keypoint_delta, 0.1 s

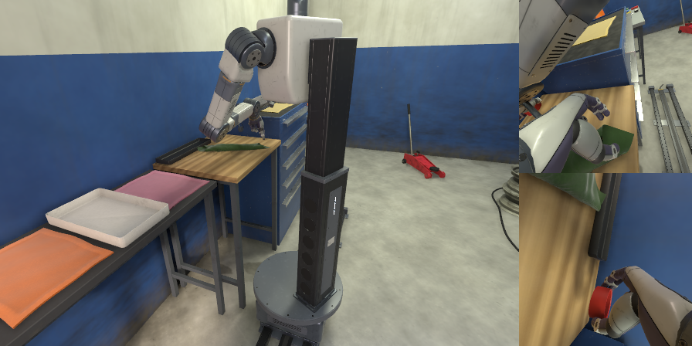R -266 444 1655, -29 63 72, -93 0 -37, 53, tips 15 13 124, 23 80 125, 7 81 125, -10 43 56, -22 42 51. L 8 431 1469, 26 97 2, 9 0 -100, 52, tips 15 -13 125, 23 -80 126, 6 -81 125, -10 -40 66, -21 -39 59. Base. Camera 1343, -1 41 91, 100 3 0

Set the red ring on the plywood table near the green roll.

R504476499489503492516502505t501518498i499491499m500491498r500500500l501499501 L500500500499500504500500495t500500500i500500500m500499500r500500499l500500500
